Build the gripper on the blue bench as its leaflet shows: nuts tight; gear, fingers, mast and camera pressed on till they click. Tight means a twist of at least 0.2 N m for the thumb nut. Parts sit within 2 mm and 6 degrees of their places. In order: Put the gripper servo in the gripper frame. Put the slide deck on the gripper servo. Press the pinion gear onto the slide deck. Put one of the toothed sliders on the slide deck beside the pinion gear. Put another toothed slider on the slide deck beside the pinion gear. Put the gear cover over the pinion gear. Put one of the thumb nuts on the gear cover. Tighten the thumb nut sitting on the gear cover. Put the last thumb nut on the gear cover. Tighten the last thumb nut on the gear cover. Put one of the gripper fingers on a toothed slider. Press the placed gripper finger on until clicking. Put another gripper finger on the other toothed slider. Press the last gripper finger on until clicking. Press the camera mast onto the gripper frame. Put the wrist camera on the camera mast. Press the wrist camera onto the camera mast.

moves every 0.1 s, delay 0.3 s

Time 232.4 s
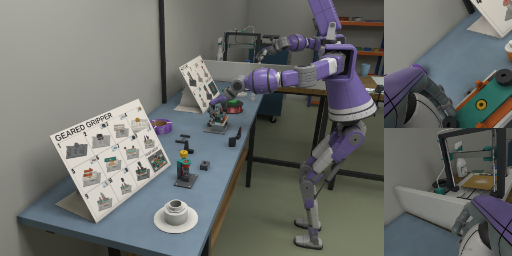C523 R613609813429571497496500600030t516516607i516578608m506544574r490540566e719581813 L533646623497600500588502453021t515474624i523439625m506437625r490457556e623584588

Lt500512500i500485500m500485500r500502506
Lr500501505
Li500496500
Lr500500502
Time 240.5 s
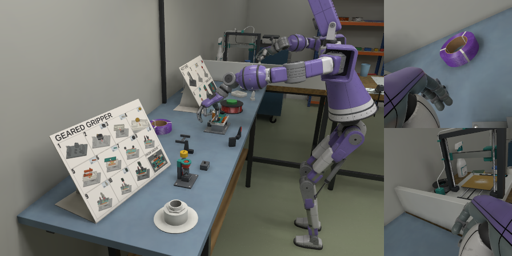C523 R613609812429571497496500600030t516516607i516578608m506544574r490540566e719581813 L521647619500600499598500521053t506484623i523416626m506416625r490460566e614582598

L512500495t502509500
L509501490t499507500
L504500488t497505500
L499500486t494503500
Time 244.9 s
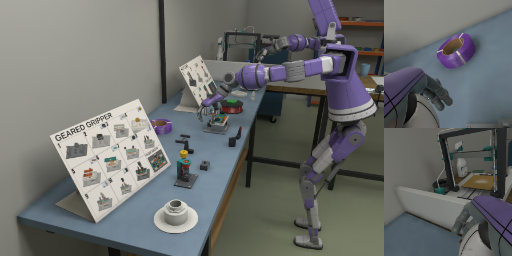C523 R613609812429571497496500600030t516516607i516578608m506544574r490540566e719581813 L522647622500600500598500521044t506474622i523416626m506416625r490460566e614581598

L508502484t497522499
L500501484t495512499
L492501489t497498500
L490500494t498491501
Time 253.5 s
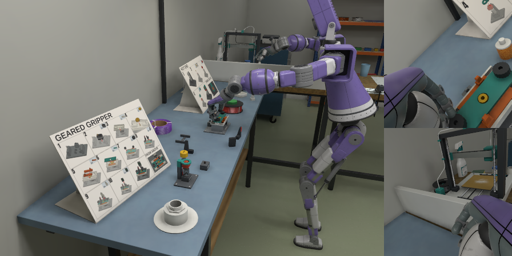C523 R613609812429571497496500600030t516516607i516578608m506544574r490540566e719582813 L531647621499600500580501440000t509445619i522440624m506441627r490457556e621584590

Lt508536507r500501505
Lt512531504i500498500r500502503
Lt514525502m500499500
Lt505503501
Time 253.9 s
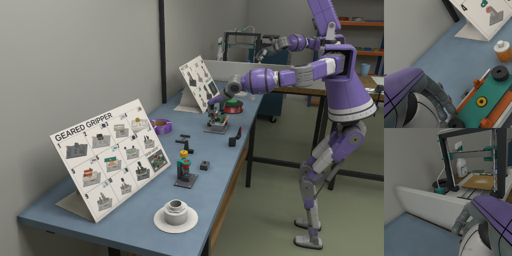C523 R613609813429571497496500600030t516516607i516578608m506544574r490540566e719582813 L531646622499600500579501439013t504459620i523431625m506432625r490458563e621584590

Lt499491500
L501499500500498500500t496489500
L501500499499485500500t497493500
L500501499499472500500
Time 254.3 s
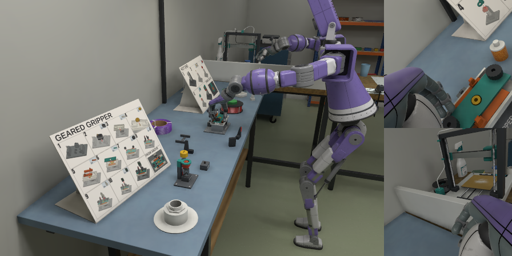C523 R613609813429571497496500600030t516516607i516578608m506544574r490540566e719582813 L533647623500600500579500439046t519490624i523429625m506429625r490460566e621584590

L500500500500466500500e504488496
L500499501501465500500t500499500
L499499501500464500500
L500501500500461500500e494503506
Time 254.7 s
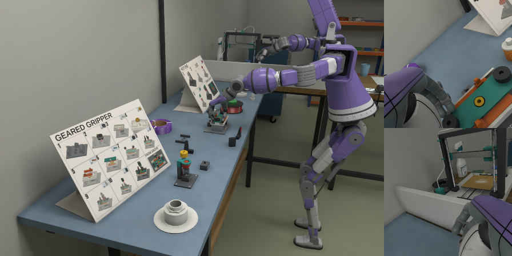C523 R613609813429571497496500600030t516516607i516578608m506544574r490540566e719582813 L533647622500600499590499457035t515479624i523429625m506429625r490460566e623583588

L499499501500458501500
L499500500500456501500
L499499501499458500500
L500500500499473500500
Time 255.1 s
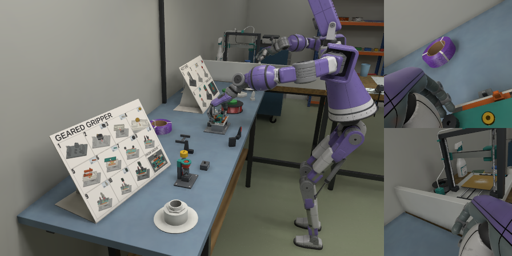C523 R613610813429571497496500600030t516516607i516578608m506544574r490540566e719581813 L533647622501600500600499509034t515478624i523429625m506429625r490460566e622580589

hold
hold
hold
Lt500497500i500502500m500502500
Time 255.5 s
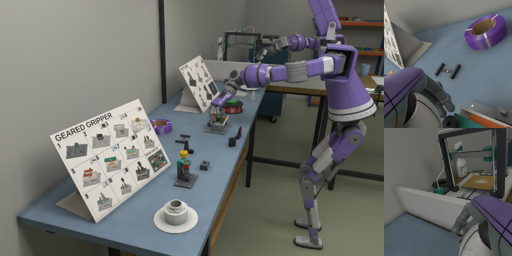C523 R613609813429571497496500600030t516516607i516578608m506544574r490540566e719581813 L533647623499600500581501559034t515478624i523429625m506429625r490460566e615581596

Lt500495500i500504500m500504500
Lt500495500m500504500
Lt500495500i500504500m500504500
Lt500496500i500504500m500504500
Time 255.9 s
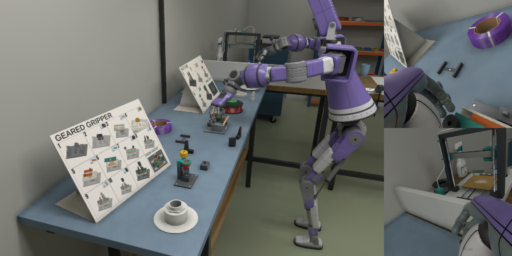C523 R613609813429571497496500600030t516516607i516578608m506544574r490540566e719581813 L533647622499600500580501560033t515477624i523429625m506429625r490460566e615581597

Lt500496500i500504500m500504500
Lt500501500i500504500m500505500
Li500504500m501500500
Lt500491498i500503499m500503499
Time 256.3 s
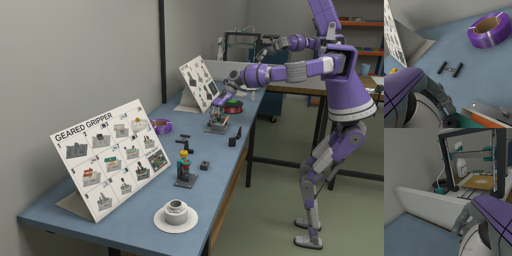C523 R613609813429571497496500600030t516516607i516578608m506544574r490540566e719581813 L533647622500600500580501560022t515471625i523435625m506435625r490460566e615581597

Lt502476493i499509497m499509496r500500498
Lt504465485i498515494m499516493r500500497
Lt504464483i497517493m499517492r500500497
Lt504464483i497519492m499518491r500500497
Lr500500497
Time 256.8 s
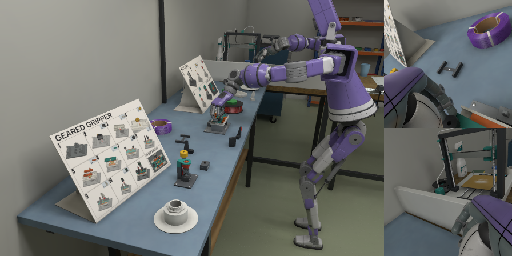C523 R613609813429571497496500600030t516516607i516578608m506544574r490540566e719581813 L533647622500600500580501560017t515469624i524438625m506437625r490460565e615581597

Lt501472488i498515495m501514494r500500497
Lt501473489i497513495r500499497
Lt501474490i497512496m501513495r500499497
Lt500473489i497513495m499514494
